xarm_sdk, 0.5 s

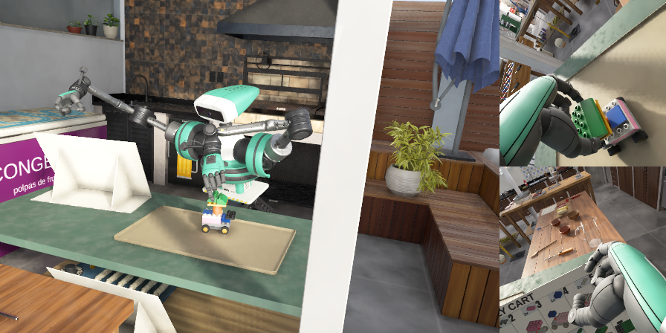R 580 -421 339, 20 80 -57, 97 -25 -1, 22, tips 16 21 106, 17 73 107, 6 44 74, -10 40 66, -22 39 59. L 511 251 132, -13 21 -97, -87 -49 1, 39, tips 16 -9 124, 15 -82 125, 6 -45 62, -10 -43 56, -22 -42 51. Base. Camera 1533 996 568, -83 -49 -25, -53 85 7
right.set_servo_cartesian([580.2, -421.1, 339.2, -178.9, -55.3, 74.7])
right.set_gripper_position(198)
right.move_thumb(16.4, 21.1, 106.3)
right.move_index(16.7, 73.2, 107.2)
right.move_middle(6.4, 43.5, 74.2)
right.move_ring(-9.9, 40.4, 65.9)
right.move_little(-21.7, 39.1, 59.5)
left.set_servo_cartesian([511.2, 251.2, 132.2, 179.6, 14.3, -60.5])
left.set_gripper_position(348)
left.move_thumb(15.8, -9.4, 124.5)
left.move_index(15.5, -82.0, 125.4)
left.move_middle(6.2, -45.4, 62.4)
left.move_ring(-10.3, -42.9, 55.6)
left.move_little(-21.9, -41.5, 50.8)
base.move(0.0, 0.0, 0.0)

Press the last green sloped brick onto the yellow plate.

right.set_servo_cartesian([580.1, -421.2, 339.0, -178.9, -55.3, 74.7])
right.set_gripper_position(202)
right.move_thumb(16.4, 20.9, 106.3)
right.move_middle(6.4, 43.5, 74.3)
right.move_ring(-9.9, 40.4, 66.0)
right.move_little(-21.5, 39.1, 58.9)
left.set_servo_cartesian([511.1, 252.0, 126.8, 179.6, 14.3, -60.5])
left.set_gripper_position(216)
left.move_thumb(16.9, -32.2, 121.5)
left.move_index(17.1, -59.9, 121.5)
left.move_middle(6.2, -45.4, 62.3)
left.move_ring(-10.6, -42.4, 56.1)
left.move_little(-21.2, -40.8, 51.5)
